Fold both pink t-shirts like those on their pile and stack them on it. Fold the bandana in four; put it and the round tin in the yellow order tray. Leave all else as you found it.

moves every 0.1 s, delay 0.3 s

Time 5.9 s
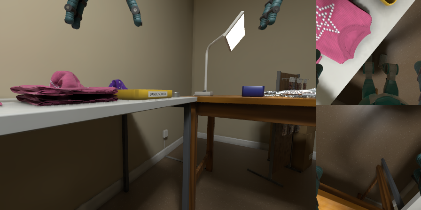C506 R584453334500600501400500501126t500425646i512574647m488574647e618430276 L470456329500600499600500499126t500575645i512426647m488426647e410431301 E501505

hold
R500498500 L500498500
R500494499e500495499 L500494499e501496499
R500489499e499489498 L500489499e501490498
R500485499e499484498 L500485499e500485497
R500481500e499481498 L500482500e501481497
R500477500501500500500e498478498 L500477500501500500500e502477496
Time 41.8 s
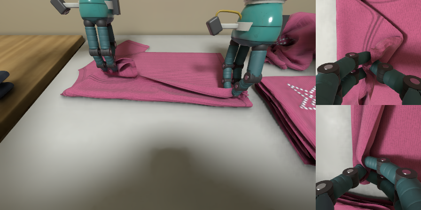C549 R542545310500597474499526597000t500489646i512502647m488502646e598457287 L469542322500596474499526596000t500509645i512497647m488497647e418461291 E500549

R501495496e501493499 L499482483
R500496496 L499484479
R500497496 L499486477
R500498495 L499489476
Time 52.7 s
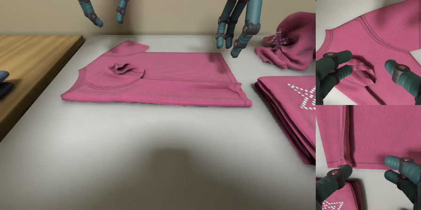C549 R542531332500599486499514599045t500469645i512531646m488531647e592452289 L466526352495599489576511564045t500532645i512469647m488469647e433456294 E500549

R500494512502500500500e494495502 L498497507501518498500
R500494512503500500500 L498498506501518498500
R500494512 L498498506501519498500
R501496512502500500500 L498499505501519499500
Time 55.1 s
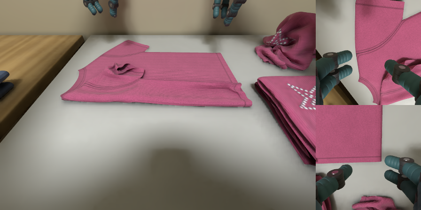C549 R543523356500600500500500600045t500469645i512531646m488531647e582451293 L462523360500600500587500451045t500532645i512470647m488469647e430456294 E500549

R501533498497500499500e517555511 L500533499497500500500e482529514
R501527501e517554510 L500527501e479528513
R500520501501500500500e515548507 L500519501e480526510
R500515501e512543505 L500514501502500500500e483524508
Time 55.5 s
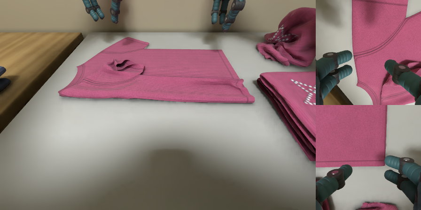C549 R543526355500600497500503600045t500469645i512531646m488531647e584455295 L462527360500600497587499451045t500532645i512470647m488469647e429456296 E500549

R500511501502500500500e508541505 L500511501e485523507
R500506502e506538505 L499506502501499500500e487521506
R500500501501500500500e501528503 L499499501501499500500e492512503
R500495501501500500500e498512500 L500494501501500500500
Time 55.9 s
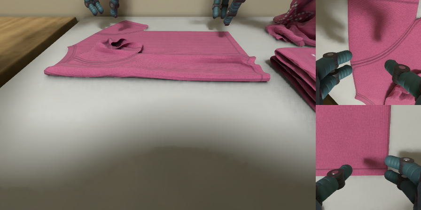C549 R544522357500600498500502600045t500469645i512531646m488531647e590463300 L462522361500600498587499451045t500532645i512470647m488469647e420455302 E500549

hold
R500504499
hold
hold
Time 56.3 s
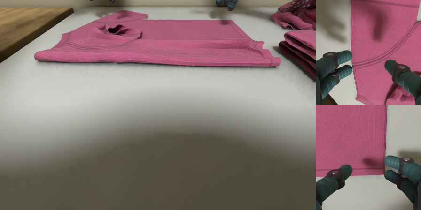C549 R544515358500600501500499600045t500469645i512531646m488531647e591469302 L462515363500600500587500451045t500532645i512470647m488469647e416454304 E500549

R500503500 L500503502
R500505501 L500505505
R499507502 L499508508
R499508503500499500500 L499509509
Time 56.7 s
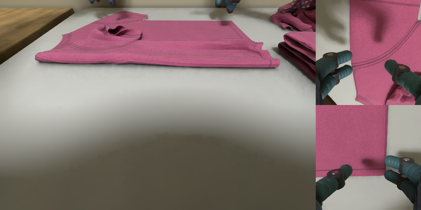C549 R544516358500600500500500600045t500469645i512531646m488531647e591470302 L461516363500600500587500451045t500532645i512470647m488469647e417454304 E500549

R499508504 L499510510
R500508504 L500510510
R500507503 L499508509500501500500
R500506502 L499506507
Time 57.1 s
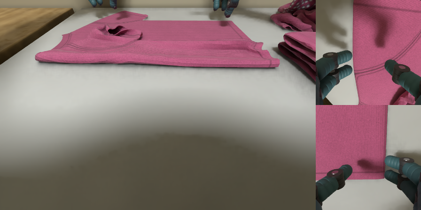C549 R543519359500600500499500600045t500469645i512531646m488531647e590471302 L461520366500600499587500451045t500532645i512470647m488469647e420456305 E500549

hold
L500502501
hold
hold
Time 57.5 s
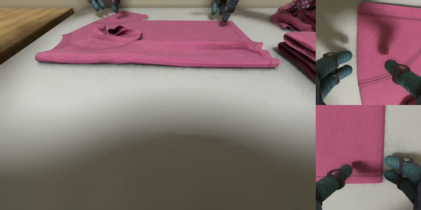C549 R543522360500600500499500600045t500469645i512531646m488531647e589472302 L461523370500600499587500450045t500532645i512470647m488469647e424458306 E500549

R501502501 L502502503
R503504503 L503503507
R504506504 L504504510
R505506504 L504505511501500500500
R505505503 L504505509
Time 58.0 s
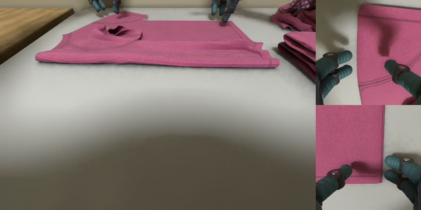C549 R544522361500600500499500600045t500469645i512531646m488531647e589472302 L461523371500600499587500450045t500532645i512470647m488469647e425458306 E500549

R504504502 L503504507
L502502505
hold
hold
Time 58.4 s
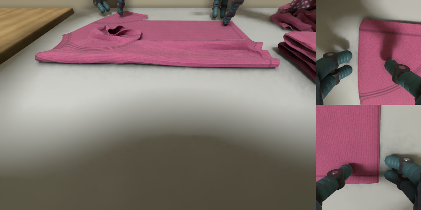C549 R546525362500600500499500600045t500469645i512531646m488531647e589473302 L463525375500600500587500450045t500532645i512470647m488469647e432459307 E500549

hold
R500501500 L499501500
R500502500 L500502500
R500503500 L500503500
R500504500 L500504500
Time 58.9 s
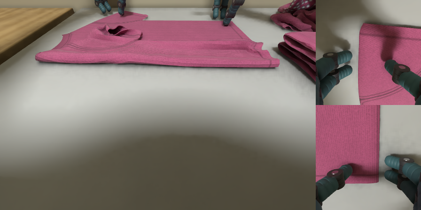C549 R546525362500600500499500600045t500469645i512531646m488531647e589473302 L463525376500600500587500450045t500532645i512470647m488469647e435460307 E500549

R500504500 L500504500
R500505500 L500504500
L500504500
L500504500
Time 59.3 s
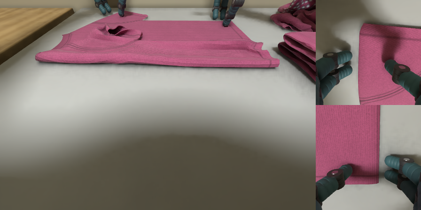C549 R546526362500600500499500600045t500468645i512531646m488530647e589473302 L463526376500600500587500450045t500532645i512470647m488469647e435460307 E500549

R500504500 L500505500
hold
hold
Lt500501501
hold
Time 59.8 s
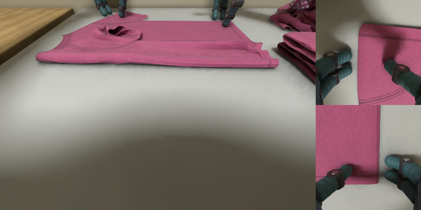C549 R546526363500600500499500600045t500468645i512531646m488531647e589473302 L463527376501600501587500450045t500531645i512470647m488469647e435461307 E500549

hold
Rm500499500 Lt500500501i500501500m500501500
Rt500505500i500495500m500495500 L500504500t500496501i500505500m500505500
R500504499 L501504500t500496500
R500504498m500495500 L501504499t500495500i500505500m500505500
R500503498t500505500i500496500m500495500 L501504499t500495500i500505500m500505500
R500503498i500496500m500495500 L501504499t500496500i500505500m500505500
R500503497t500504500i500496500m500495500 L501504499t500496500i500505500m500505500
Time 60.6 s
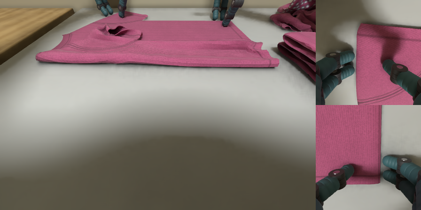C549 R546526362500600500499500600039t500471645i512527646m488527647e589473302 L464527376501600500587499450038t500528645i512473647m488473647e435461307 E500549

Rt500504500i500496500m500495500 L501504500500499501500t500496500i500505500m500505500
R501504498t500504500i500496500m500495500 L501504500t500496500i500505500m500505500
R501504498i500496500m500495500 L501504499t500496500i500505500m500505500
R500504498t500504500i500496500m500495500 L501504499t500496501i500505500m500505500
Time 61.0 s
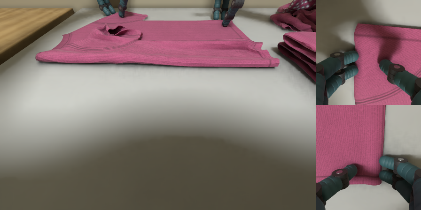C549 R546526361500600500499500600029t500476645i512523646m488522647e590474301 L465527375501600500587499450028t500524645i512479647m488479647e435461307 E500549

R500503498t500503501i500496500m500495500 L501504499i500505500m500505500
R501503498t500503501i500496500m500495500 L501505499t500496501i500505500m500505500
R501504498t500503501i500496500m500495500 L501505499t500496500i500505500m500505500
R501504498t500504500i500496500m500495500 L501504499t500496500i500505500m500505500
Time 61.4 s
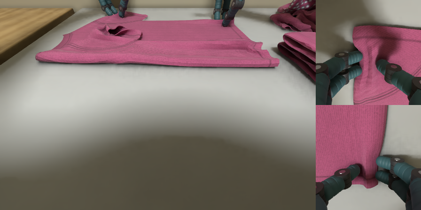C549 R546526360500600500499500600020t500480645i512518646m488517646e590474301 L466527375501600500587500451018t500519645i512485647m488484647e435461307 E500549

R501504498t500504500i500496500m500495500 L501504500t500496500i500505500m500505500
R501504498t500504500i500496500m500495500 L501505500t500496501i500506500m500505500
R501504498t500503501i500496500m500495500 Lt500496501i500506500m500505500
Rt500503501i500495500m500495500 L500504500t500496501i500506500m500506500
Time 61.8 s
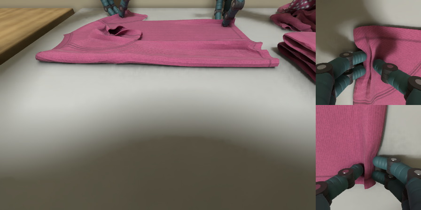C549 R546526359500600500499500600011t500484645i512514646m488511647e591474301 L467527374501600500587500451007t500514645i512490647m488490647e435461307 E500549

Rt500503501i500495500m500494500 Lt500501500i500507499m500506499
Rt500499500i500495500m500494499 Lm500507499
Rt500499500i500495500m500494499 Lt500486494i500512494m500511495
Ri500494500 Lt500475488i500519490m500518490
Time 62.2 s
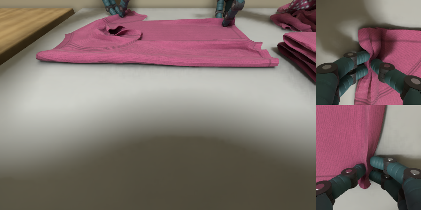C549 R546526358500600500499500600003t500488645i512509647m488507647e592474300 L467527374500600500587500451001t500512646i512494648m488493648e435461307 E500549

Ri500494499 L500504500t500467481i500524485m500523485
Rt500506498i500494497m500493497 Lm500523486
Rt500518492i500486492m500485492
Rt500527485i500479488m500477487 L499504500t500470482m500521488
